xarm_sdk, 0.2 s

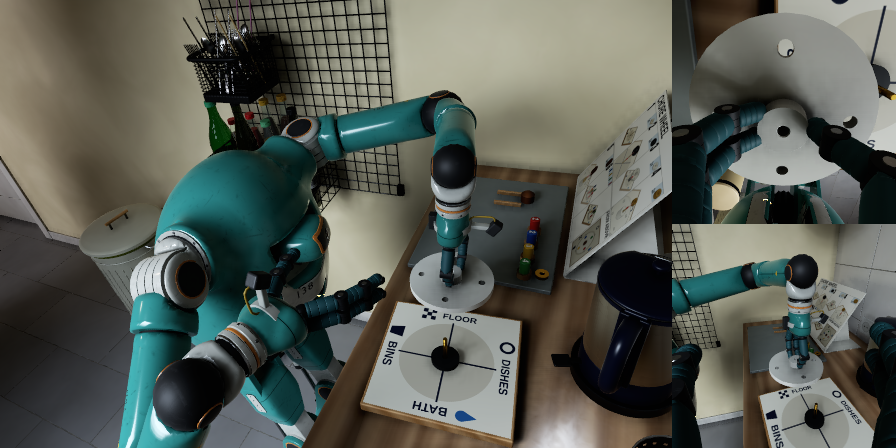R 344 -217 353, 22 97 -7, 98 -21 4, 126, tips 0 -75 146, 12 74 147, -12 74 147. L 439 47 143, -2 1 -100, 5 -100 -1, 31, tips 0 25 145, 12 -22 146, -12 -23 146. Base. Camera 616 -606 777, -43 68 -59, 89 44 -15
right.set_servo_cartesian([343.9, -217.1, 352.8, 151.4, -85.2, 106.1])
right.set_gripper_position(850)
right.move_thumb(0.0, -74.9, 145.6)
right.move_index(11.5, 73.6, 146.7)
right.move_middle(-11.5, 73.6, 146.7)
left.set_servo_cartesian([438.9, 47.2, 143.3, -179.6, 0.9, 3.1])
left.set_gripper_position(206)
left.move_thumb(0.0, 25.3, 144.8)
left.move_index(11.5, -21.6, 146.0)
left.move_middle(-11.5, -23.3, 146.5)
base.move(0.0, 0.0, 0.0)

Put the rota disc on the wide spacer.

right.set_servo_cartesian([343.7, -217.3, 353.0, 150.9, -85.2, 106.6])
left.set_servo_cartesian([446.7, -1.7, 143.8, -180.0, 0.5, 3.9])
left.set_gripper_position(108)
left.move_thumb(0.0, 5.2, 137.5)
left.move_index(11.5, -7.5, 141.5)
left.move_middle(-11.5, -5.9, 141.0)
base.move(0.1, -0.1, 0.0)
